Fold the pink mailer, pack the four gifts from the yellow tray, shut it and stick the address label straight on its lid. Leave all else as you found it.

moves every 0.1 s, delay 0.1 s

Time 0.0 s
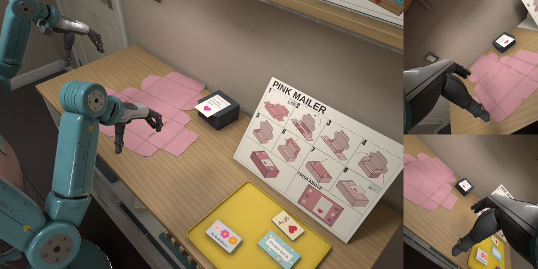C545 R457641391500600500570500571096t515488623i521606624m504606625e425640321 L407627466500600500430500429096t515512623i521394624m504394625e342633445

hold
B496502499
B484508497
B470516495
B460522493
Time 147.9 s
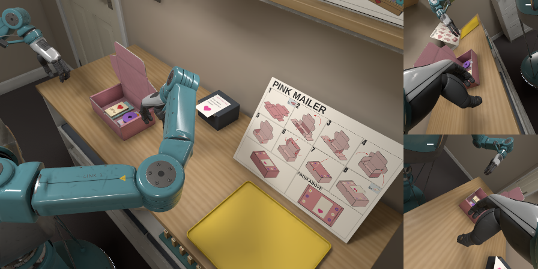C545 R463662425500600500421500562059t515510625i522584626m504583625e477625343 L365663490500600500409500542039t515480625i521426625m504426625e284644481

hold
B498504500
B494516500
B489529500
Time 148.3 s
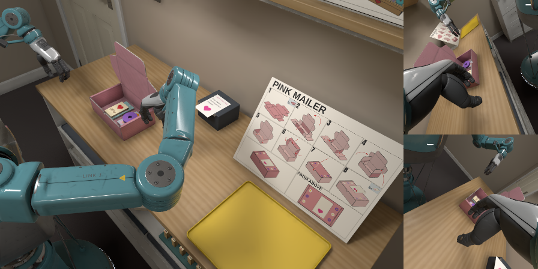C545 R462662425499600500421500562059t515510625i522584626m504583625e477625343 L364663491500600500409500542039t515480625i521426625m504426625e283644481

B487535500
B488531500
B493518500
hold
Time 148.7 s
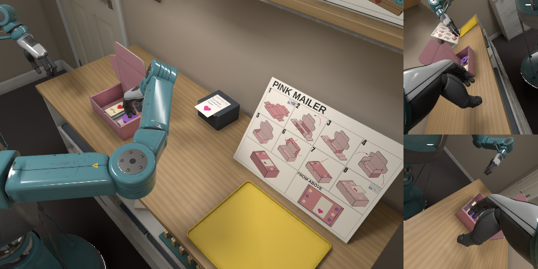C545 R448662432500600500421500562059t515510625i522584626m504583625e464625350 L350663498500600500409500542039t515480625i521426625m504426625e270644488

hold
hold
hold
hold
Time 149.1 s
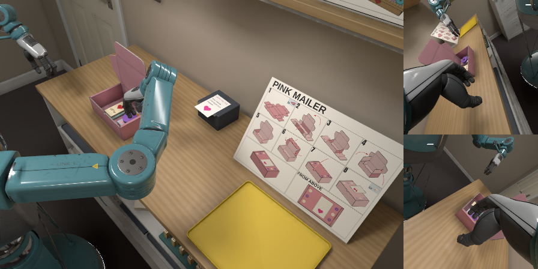C545 R449662432500600500422500562059t515510625i522584626m504583625e463625350 L350663497500600500409500542039t515480625i521426625m504426625e269644488

R500500500
hold
hold
R503499505501496498500t500503500i500498500m500497500 L508499504500504500500
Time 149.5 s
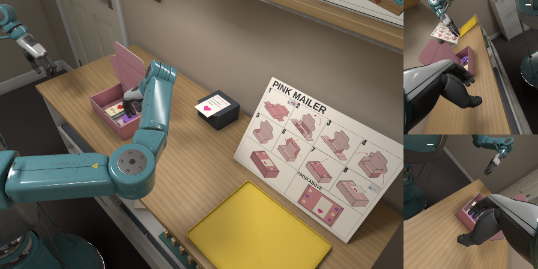C545 R449662432500600500422500562059t515510625i522584626m504583625e463625350 L350663497500600500409500542039t515480625i521426625m504426625e269644488

R507498511502492495500t500509500i500492500m500495500 L518499508500509500500
R512498519503487492500t500505500i500490500 L529499514500515500500
R516497525505483490500t500504500i500495500m500495500 L537498518500520500500
R519496529506480488500t500504500i500497500m500495500 L544497521500524500500e569498518
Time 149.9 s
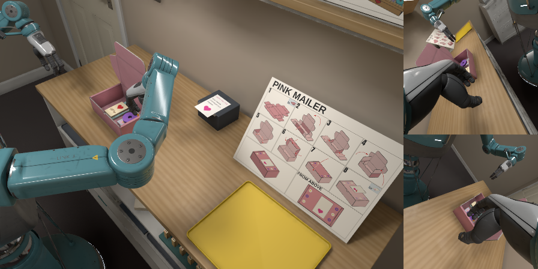C545 R453661438508600504413505550047t515516625i522576626m504579625e462624356 L359663502500600500417500556039t515480625i521426625m504426625e280646493

R520496530507479487500 L548497521501526500500e568483517
R518497528506480487500t500500499i500498500m500499500 L548496520503526498500e561471514
R516497524505483489500t500504499i499496499m500498500 L545496519506525497500e556468508
R511497518504487492500t500501500i500500499m500499500 L539495517509524495500e548470502
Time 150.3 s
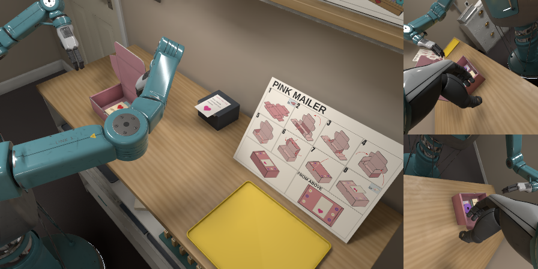C545 R461660451522596517404517523042t515518624i521574626m504575625e457620372 L379661511501600501444500583039t515480625i521426625m504426625e309640500

R507498511503492494500 L535496514511523493500e540475498
R504499505501496497500i500502500 L532497513513522492500
R502500502 L531497513513522492500
R500500501 L528497511512519493500
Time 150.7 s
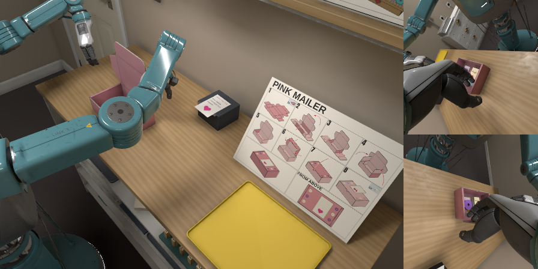C545 R464659455526594523404523513040t515520624i521574625m504574625e453617379 L394660517513598515475489596039t515480625i521426625m504426625e328629499

L523498509510516494500
L516499507507512495500
L511499505505507497500
L506500502503503498500
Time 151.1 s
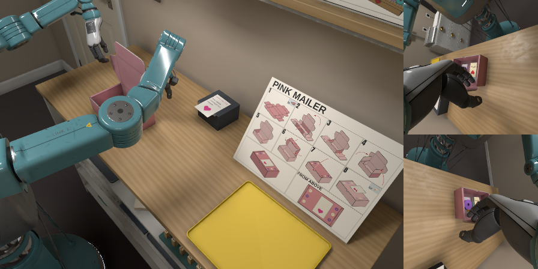C545 R464659455526594523404523514040t515519624i521574625m504574625e453617379 L404659521525594522495478598039t515480625i521426625m504426625e339623496

hold
L499500500500500500500
hold
R499500501 L501500499
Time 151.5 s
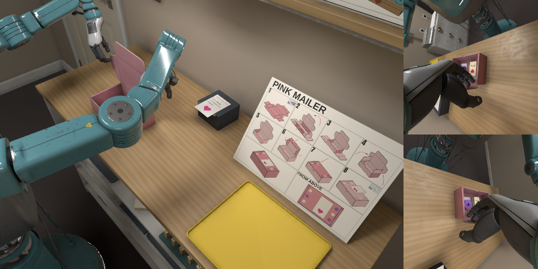C545 R464659455526594523404523514040t515519624i521574625m504574625e453617379 L405659521526594523497477597039t515480625i521426625m504426625e340623495

R493501506 L506502493
R486502512500501500500 L512503486500501500500
R484503515 L515503483
R484503515501501500500 L515503483
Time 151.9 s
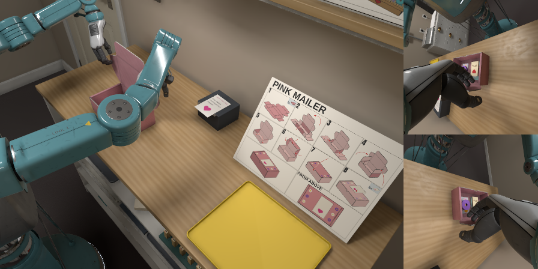C545 R460659459526594522404523514040t515519624i521574625m504574625e452618381 L408659517526594523498477597039t515480625i521426625m504426625e341623495

R487502513502504501500 L512502486499496499500
R489501509503509502500 L508501489497491498500
R493499504504514503500 L503499492496487496500
R495499500505516504500e512505481 L500499494495484495500
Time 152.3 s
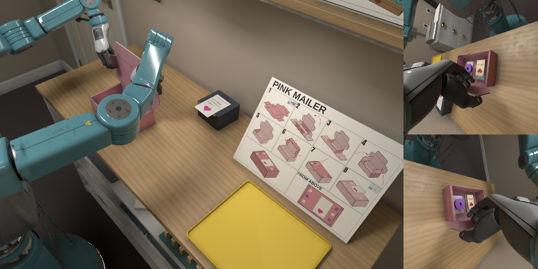C545 R455660463526594523405521524040t515519624i521574625m504574625e451619383 L412660512526594523489479597039t515480625i521426625m504426625e342626494

R495499499505518505500e512504479 L498499496495482495500
R495498499505518505500 L498499496495482495500
R495499499505518505500t500501500 L498498495495482495500e478512507
R495499499506518505500 L498498495494482495500
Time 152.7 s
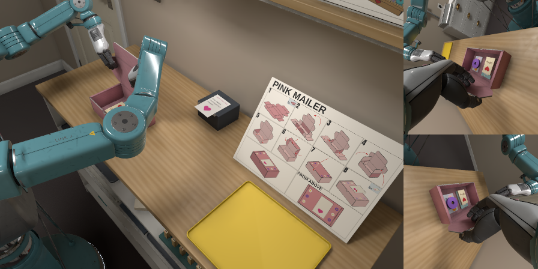C545 R453659463526594522414512549041t514519624i521574625m504574625e455621375 L412660510526594524462487592040t514481625i521426625m504426625e334632496

R495498499506518504500t501502500 L499499494494482495500t502499500
R494498500506518504500t502502500 L499498494495482495500
R493498500505518505500t503502500 L500498493495481495500m499500501
R493498501505518505500t503503500 L500499493494481495500t503498500
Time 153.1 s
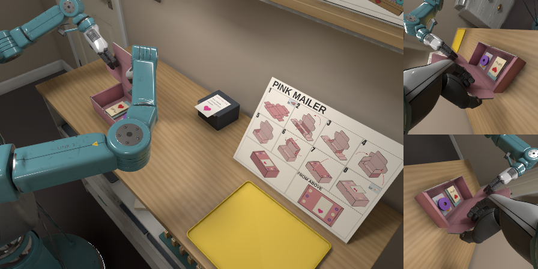C545 R451659463527594523430502571041t513518624i521574625m504574625e459623367 L411659507526594524439497579040t514482625i521426625m505426625e325637498

R492499502505519505500t503503500 L501499492494482495500
R491499503505519505500e503497491 L501499491495482496500t503497499
R490499504505518504500e501498497 L503499490495482496500
R489498505505517504500t503504499e500501500 L504498489495483495500t503496499m500499500
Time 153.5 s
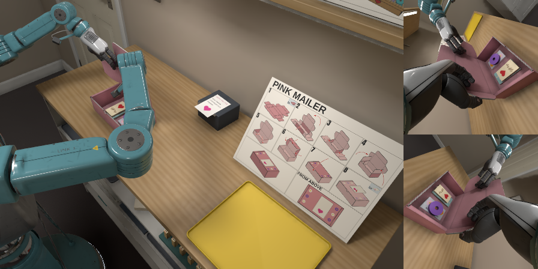C545 R447658464526594522452493587040t514519625i521574625m504573625e460624363 L412658504526594523420507559040t515482624i521426625m504427626e318642498

R490499505504514504500 L504498490496486496500
R493499505503510503500 L504499492497491497500
R496500503 L503499495498495498500
R498500501t502503500m500501500 Lt502496500
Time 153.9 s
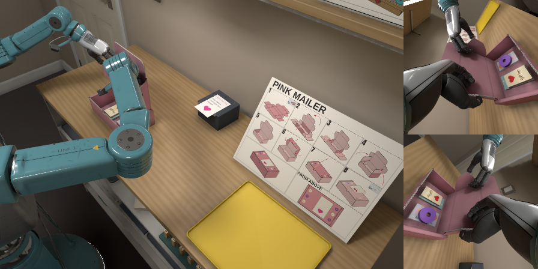C545 R444658466526594523469486594039t515520624i521574625m504573625e460624364 L413658500527594523411515543039t516481624i521426625m504427626e316645498

Lm500499499
Rm500502500 Lt501496500
Rt502502500 Lt501497500
Rt501501500i500498500m500498500 L500500500500501501500t500499500i500503500m500502500
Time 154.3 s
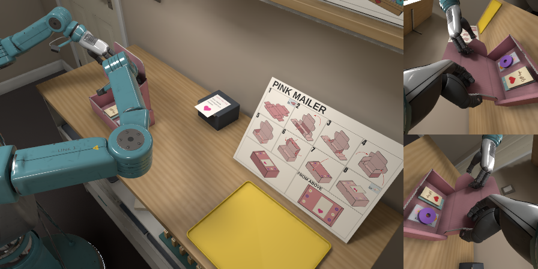C545 R444658466526594523469486594039t515521624i521574625m504574625e460624364 L413658500527594523411515543038t516480624i521426625m504426625e316645498

R499500500499497499500t500499500i500496500m500496500 L499501499501504501500t499500500i500505500m500504501
R499501499498493498500i500496500 L498502499503507502500t499501500i500505500
R498501499498491498500i500496500m500495500 L498501499503509503500i500505500m500504500
R498501498498490498500i500496500m500496500 L499501498503509502500i500505500m500505500
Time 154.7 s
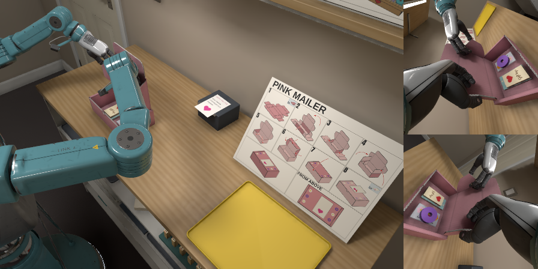C545 R443658465526594523462488592037t515518624i521570625m504571625e460624364 L413658500526594523414512549036t515482624i521431625m504430626e316644498

R498501498497490497500t500501500i500496500m500495500 L499501498502509502500i500505500m500505500
R498501499497491497500i500496500m500495500 L498501498502509502500i500505500m500505500
R498501499498491498500i500496500m500495500 L498501498503509502500i500505500m500505500
R499501499498491498500i500496500m500495500 L498501498503509503500i500505500m500505500
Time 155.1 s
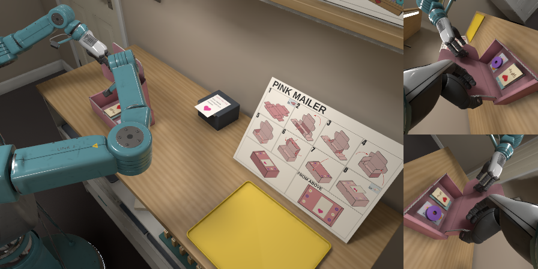C545 R442659465527594523449493586033t514517624i521566625m504565625e460623365 L412659499527594523421507561031t514483624i521437625m504436625e317643498

R499501498497491498500i500496500m500495500 L499501498502509503500i500505500m500505500
R498501499497491498500i500496500m500495500 L499501498502509502500i500506500m500505500
R498501499497491498500i500496500m500495500 L498501498503509502500i500506500m500505500
R498501499498491498500i500496500m500495500 L498501498503508502500i500506500m500505500
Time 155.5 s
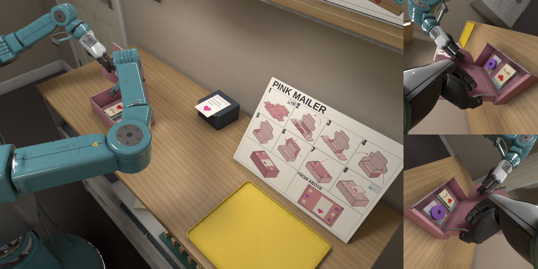C545 R442659464526594523438498578028t514517624i521561625m504559625e459623366 L411659498527594523430502571025t514483624i521443626m504442626e320642498

R499501499499494498500t501502500i500495500m500495500 L499500499501505502500i500505500m500506500
Ri500495500m500495500 L500500500500502501500m500506500
Ri500495500m500496500 Lt502483497i499508496m500503498
Ri500495500m500497500 Lt503470493i498516492m500506496
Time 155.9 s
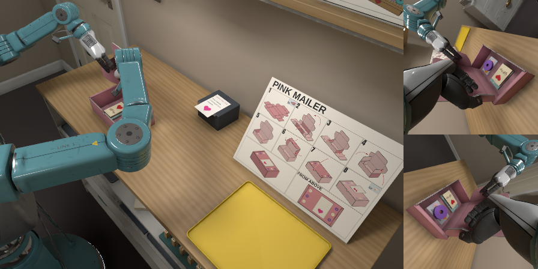C545 R441659464527593524432501573022t515517625i521555625m504553625e459623367 L411659498526594523435499576019t514483624i521449626m504448626e321641498

Rt501512499i500496499m500498499 Lt504461487i498520488m501508494
Rt502526495i499489495m500495497 Lt503471489i498514492
Rt503537488i498483490m501491494 Lt503472488i498518491m501507497
Rt503534487i499484490m501491495 Lt503472488i497519490m500507498
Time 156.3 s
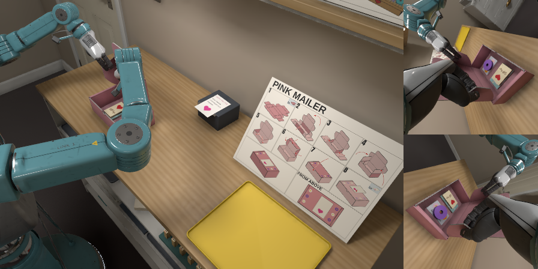C545 R441659464527593524432501574003t516529623i520546623m504548623e459623367 L411659498526594523435499576000t516468622i521456622m505454621e321641498

Rt503528488i498483491m501491496 Lt503471488i497521489
L500500499t503469487i497520488
Ri498482491m500491496
Rt503529487i498481490m502491496
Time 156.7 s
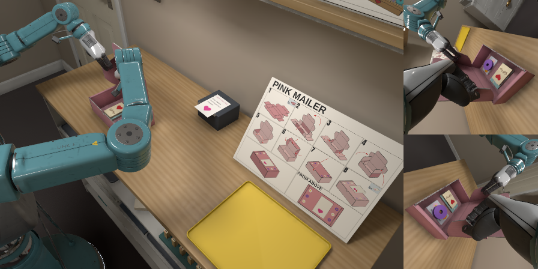C545 R441659464527593524432501574000t516533623i520545623m503544622e459623367 L411659498526594523435500576000t516469623i521458623m505456622e321641498

hold
hold
hold
R498502498501500498500 L498503498502500498500
R495504496504500496500 L495505495504500495500
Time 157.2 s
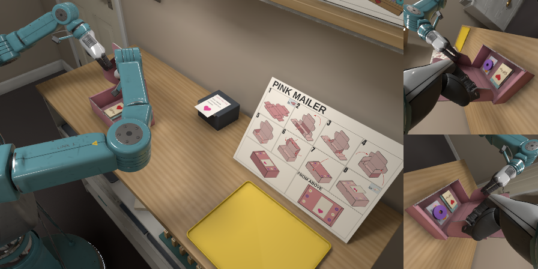C545 R441659464527593524432501574000t516532623i520544623m504543623e459623367 L411659498526594523435500576000t516469623i521458623m505456622e321641498

R492508493506500493500e504501487 L491508493507499493500
R490510491508500491500 L489512491508499492500
R489513490508500490500 L488514490508500490500
R489515490509499490500 L488516489509500490500
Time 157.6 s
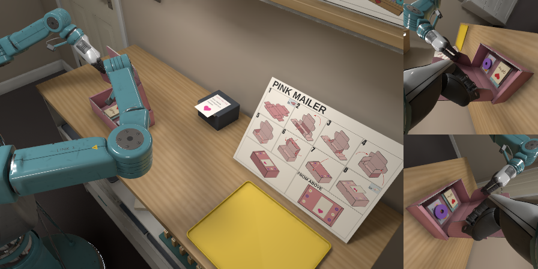C545 R438661461535588531432501574000t516532623i520544623m504543623e460624362 L408661495535588532434499575000t515469623i521458623m505456622e312645498

R489517490509499490500 L489518490509500490500t505468486m500506497
R490518491509500490500 L490519491509500490500
R491519492509500490500 L491520492509500490500
R492521493509500490500 L492521493509500490500m501504498
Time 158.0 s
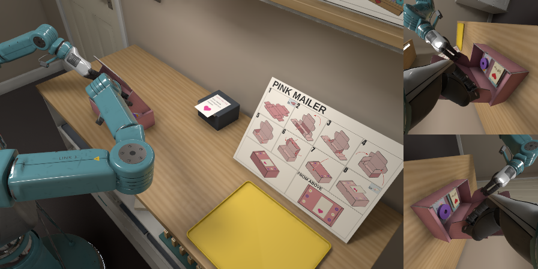C545 R434667457548576543432501573000t516532623i520544623m504543623e461630356 L403667491548577543434499575000t515469623i521458623m503456622e299650495

R494521494509500491500 L493522494509500490500
R495521494508500491500 L493521495509500491500
R496521495508501491500 L494520496508501491500
R497519497507501492500 L496519497507501492500
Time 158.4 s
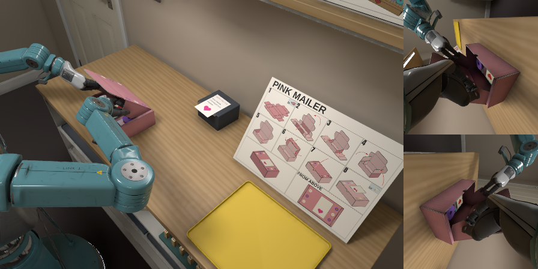C545 R431674454558562553432501573000t516532623i520544623m504543622e459641352 L400674488558562553433498575000t515469623i521458623m503456622e289655491

R498516498505500494500 L497516498505500494500
R499512498503500496500 L498511499504500496500
R500507499502500498500 L499507499
hold
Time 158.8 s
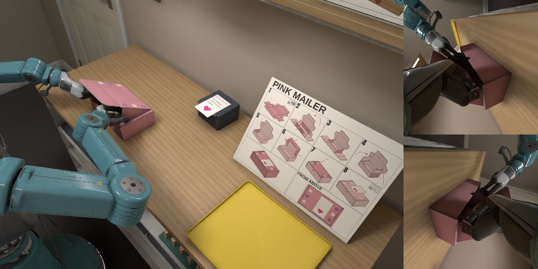C545 R430679453564551558432502573000t516532623i520544623m504543623e456649349 L399679487564551558434499575000t515469623i521457623m503456622e283659486

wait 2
Lt502483495i498511495m501502499
Lt500501500i500501500m500501500
Li500499500m500499500
Lt500501500i500498501m499498500
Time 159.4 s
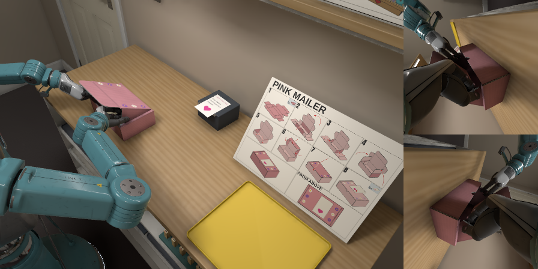C545 R430679453564550559432501573000t516532623i520544623m504543623e456650348 L399680487565550558434499575000t515471624i521457623m503456622e283659486

Lt501500499i500497501m499497500
Lt501501499i500496501m499497500
L500500501t501507500i501484501m499487501
Lt500513501i501472501m499484501
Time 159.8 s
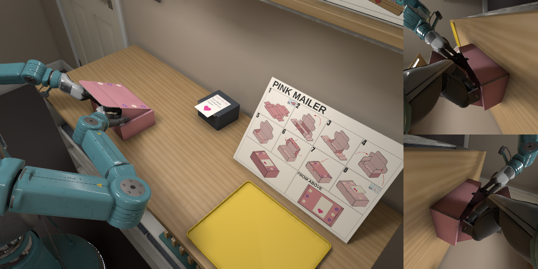C545 R430679453564550558432501573000t516532623i520544623m504543623e456650348 L399680487564551558434499575003t515473623i520456623m503453622e283659486

Lt500515501i500469500m500478503
Lt500516501i500477500m500476502
Lt500516501i500481501m502476502
Lt500517500i500483500m502478500
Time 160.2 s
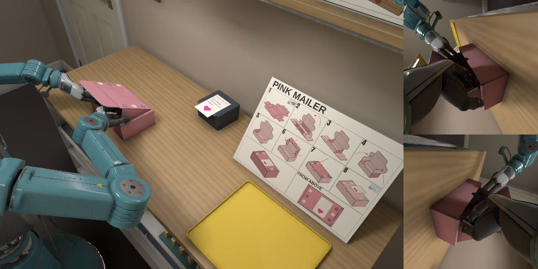C545 R430679453564550558432501573000t516532623i520544623m504543623e456650348 L399680487564551558434498575050t515490624i521423625m502426625e283659486

Lt500517499i500482500m502480500
Lt500518497i500485501m501481500
Lt500515495i500485499m500484500
Lt500508497
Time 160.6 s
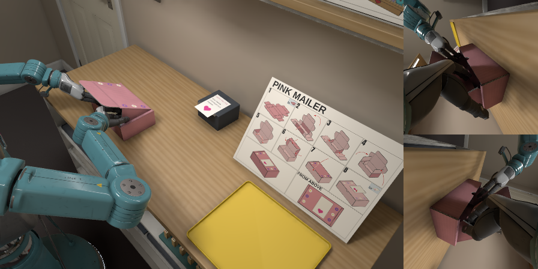C545 R430679453564550558432501573000t516532623i520544623m504543623e456650348 L399680487564551558434498575096t515512623i521400626m504400626e283659486

Lt500502499
Rt503530487i498481489 Lt500498501m500499500
Lt500496502
hold
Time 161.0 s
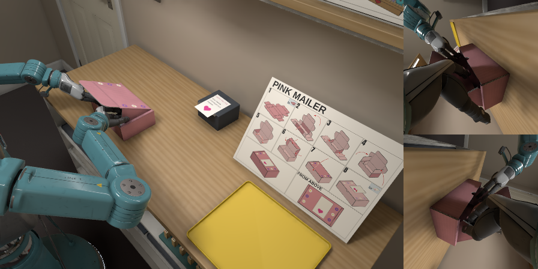C545 R430679453564550558432501573000t516532623i520544623m504543623e456650348 L399680487564551558434498575096t515515622i521396625m504394625e283659486

L495498496499500501500
L485496488497500504500
L479494482495500506500
L477493480494500506500
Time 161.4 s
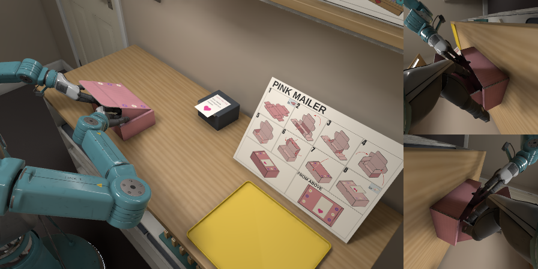C545 R430679453564550558432501573000t516532623i520544623m504543623e456650348 L395679484562554556434498575096t515512623i521396625m504394625e281658486

L478493488495500505500
L480495502495500505500
L478497518495500506500
L471496531494500508500
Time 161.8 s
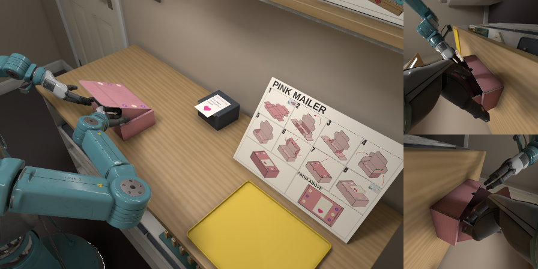C545 R430679453564550559432501573000t516532623i520544623m504543623e456650348 L387677480558562552434499575096t515512623i521396625m504394625e274651488

L470494534491499508500
L475491530490497506500
L487487521487493503500
L501483510483488501500
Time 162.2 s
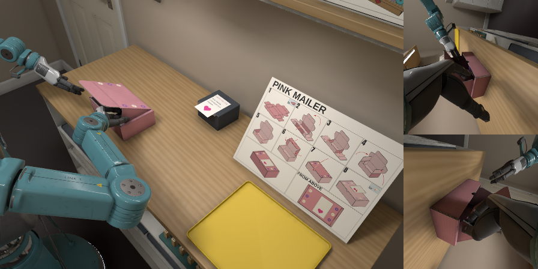C545 R430679453564550559432501573000t516532623i520544623m504543623e456650348 L374674494549575544432502573096t515512623i521396625m504394625e265631490

L511479503481485500500
L515476500479483499500
L516475499478482499500
L517475499478481498500
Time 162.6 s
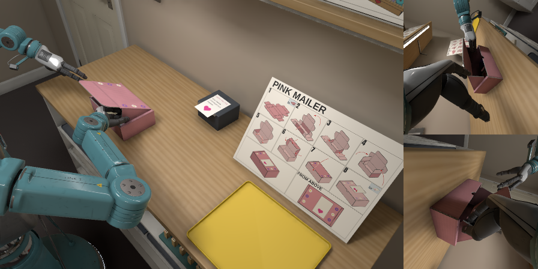C545 R430679453564550558432501573000t515532623i520544623m504543623e456650348 L378665495541586531417521552096t515512623i521396625m504394625e267632491

L517476499479481498500
L516476499479482498500
L518476498479481498500
L521478496480479498500
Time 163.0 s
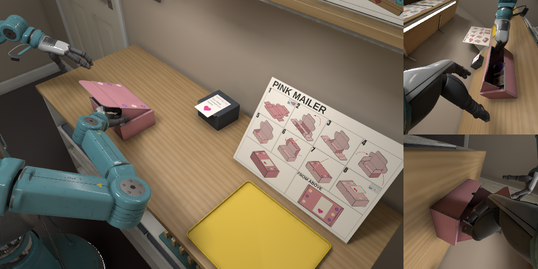C545 R430679453564550558432501573000t515532623i520544623m504543623e456650348 L385654493537592513408534519096t515512623i521396625m504394625e275637494

L527484491485477499500
L536492484491475501500
L542496480495473502500
L544498479498473502500
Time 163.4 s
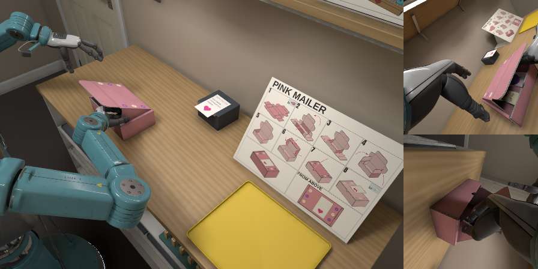C545 R430679453564550558432502573000t516532623i520544623m504543623e456650348 L398649488534594507408534479096t515512623i521396625m504394625e293644497

L538501480500477502500
Ri498480488 L529504481500482502500
L519508482500489502500
L509514483500495501500
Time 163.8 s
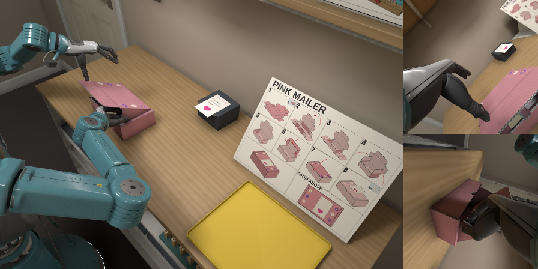C545 R430679453564550558432501573000t515532623i520544623m504543623e456650348 L412650480527595515418531451096t515512623i521396625m504394625e323649494

L503513487
hold
hold
L500501500
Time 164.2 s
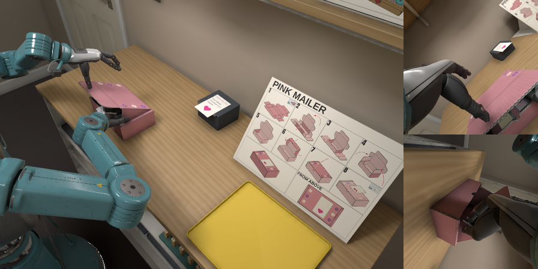C545 R430679453564550558432501573000t515532623i520544623m504543623e456650348 L413653476526595516419531450096t515512623i521396625m504394625e328651491

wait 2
Rt502523492i498485491m501494497
Rt501508498i499495498m500498499
Rt500499500i500501500m500501500
Ri500502500 Lt501500500
Rt500499499i501503500m500502499
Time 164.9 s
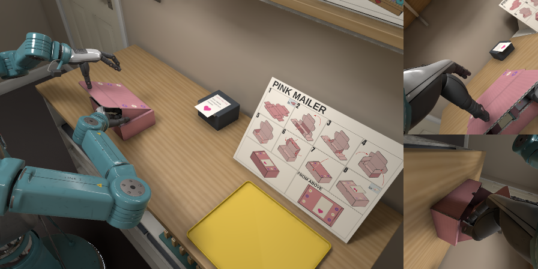C545 R430680453564550558432501573000t515530624i520544623m504543623e456650348 L413653476526595516419531450096t515512623i521396625m504394625e328651491

Rt501500499i501508502m500503500
R500500501t501497500i500512501m499508501
Rt501492500i501524501m499519502
Rt500485501i500523501m500523502 Lt500501500
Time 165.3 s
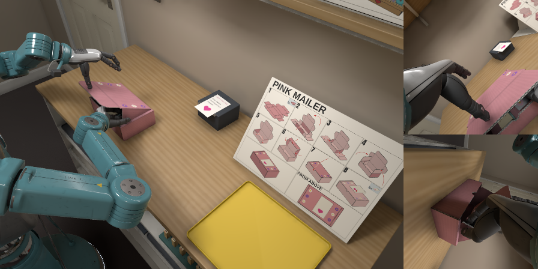C545 R430680453564550558432501573006t515526623i520547625m504547623e456650348 L413653476526595516419531450096t516512623i521396625m504394625e328651491

Rt500482501i500521501m501524502
Rt500483501i500521501m501522501
Rt500484500i501521500m500521500
Rt500487500i501521500m500520500
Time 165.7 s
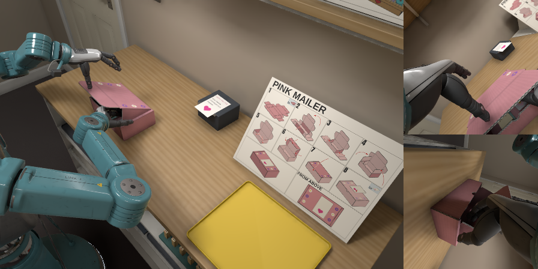C545 R430680453564550558432501573051t515508624i520574625m504575625e456650349 L414653476526595516419531450096t515512623i521396625m504394625e328651491

Rt500484498i500518500m500519500 Lt499501500
Ri500517499m500518500
Rm500513500
Ri500506499
